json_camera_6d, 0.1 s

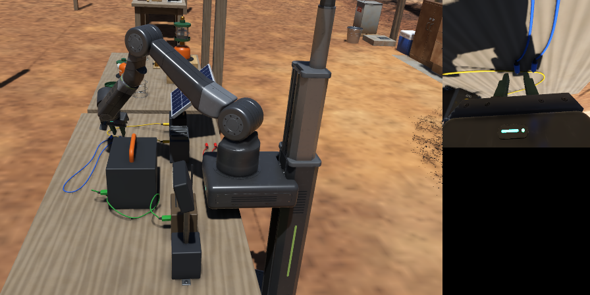R -454 -68 1907, 2 57 82, -99 -12 11, 30. Base. Camera 864, 6 -89 -45
{"arm": {"position": [-0.454, -0.068, 1.907], "rotation": [-0.161, 0.810, -0.564, -0.987, -0.119, 0.111], "gripper": 0.030}, "base": [0.000, 0.000, 0.000]}

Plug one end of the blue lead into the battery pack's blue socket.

{"arm": {"position": [-0.457, -0.057, 1.913], "rotation": [-0.166, 0.809, -0.564, -0.986, -0.122, 0.116], "gripper": 0.030}, "base": [0.000, 0.000, -0.001]}
